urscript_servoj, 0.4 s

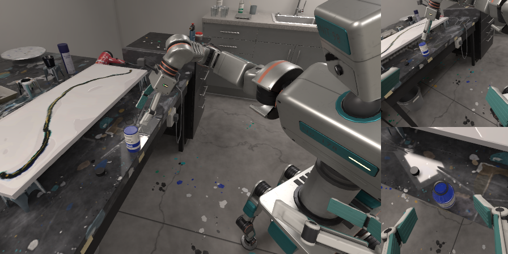R joints 112 88 -56 129 -135 107 17, 589 -489 166, 54 -11 -84, -21 -98 0, 101. L joints 86 38 -17 127 -96 94 -64, 497 88 287, -2 -93 -38, -90 18 -39, 144. Torso joints 92. Camera 780 164 609, -42 -68 -61, -86 51 3
servoj([1.9589, 1.5405, -0.9813, 2.2469, -2.3633, 1.8723, 0.2908]) # right
rq_move(75) # right
servoj([1.5035, 0.6626, -0.2979, 2.2128, -1.6823, 1.6324, -1.1249]) # left
rq_move(0) # left
set_torso([0.092])

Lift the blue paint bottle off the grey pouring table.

servoj([1.8377, 1.4993, -1.0540, 2.1846, -2.4092, 1.6762, 0.3792]) # right
rq_move(101) # right
servoj([1.5045, 0.6621, -0.2984, 2.2130, -1.6826, 1.6324, -1.1242]) # left
